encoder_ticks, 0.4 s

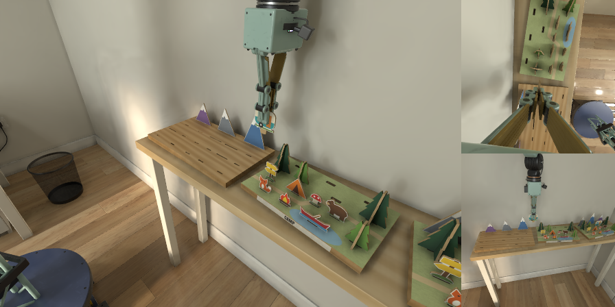R joints -24 58 90 1 34 57, 812 354 936, -2 0 -100, -56 -83 1, 2. Torso joints 307. Camera 844 -232 1184, -18 82 -54, 98 21 0
1774,2703,3069,2062,2429,2700,2,307

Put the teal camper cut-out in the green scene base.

1830,2743,2959,2046,2491,2668,0,307
